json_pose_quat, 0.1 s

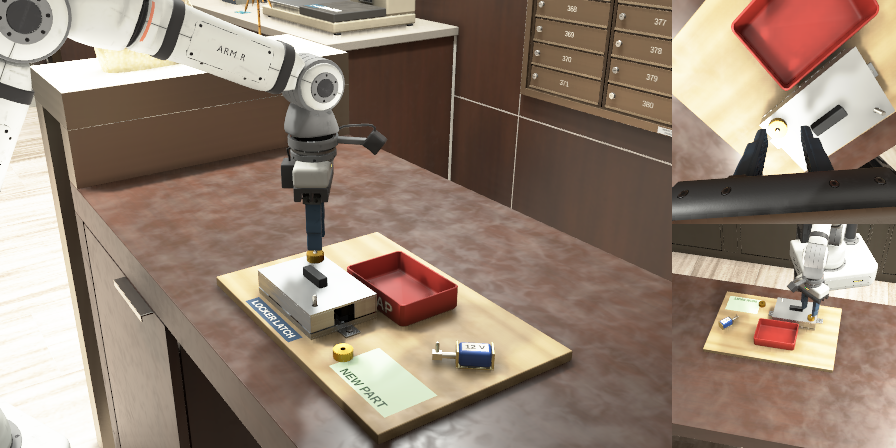R 530 -223 98, -1 0 -100, -85 -52 1, 37. Camera -272 -832 560, 74 53 -40, 57 -82 -2
{"arm": {"position": [0.530, -0.223, 0.098], "rotation": [0.003, 0.872, -0.490, -0.002], "gripper": 0.037}}

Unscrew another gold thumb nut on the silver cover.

{"arm": {"position": [0.535, -0.218, 0.098], "rotation": [0.001, 0.854, -0.521, -0.003]}}
